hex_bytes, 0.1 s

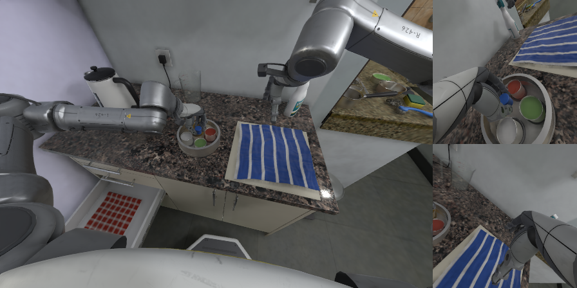R 177 294 401, 0 100 0, 13 0 99, 104, tips 9 -10 133, 25 112 135, 7 113 135, -11 113 131. L -78 431 431, 4 100 2, -67 4 -74, 17, tips 16 -34 133, 25 -68 135, 6 -67 135, -11 -63 131. Base. Camera 1381, 0 77 64, 100 0 0

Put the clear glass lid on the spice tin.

8008008008008008000008008008008008008008008008008008008008028017D5800800800F7E7F38C084080D79A8268007CD80D800800800800800800
